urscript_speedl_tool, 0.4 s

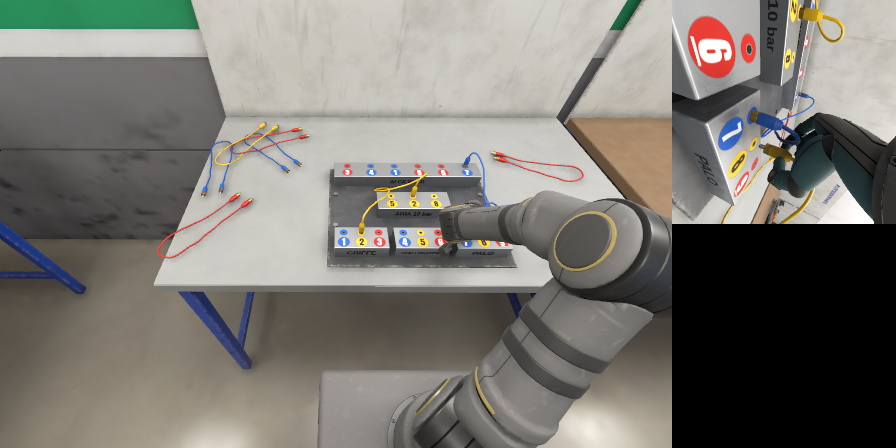R 373 569 480, 79 61 0, 1 0 100, 4, tips 14 27 90, 16 48 91, 6 38 53. Base. Head 0 50. Camera 650, 0 77 64, 100 0 0

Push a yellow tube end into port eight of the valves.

speedl(in_tool([0.012, -0.001, 0.011, 0.01, 0.02, -0.01]), a=5)
rq_move(255)
set_thumb([0.000, 0.000, 0.000])
set_index([0.000, 0.000, 0.000])
set_middle([0.000, 0.000, 0.000])
set_base([0.000, 0.000, 0.000])
set_head([0.00, 0.00])
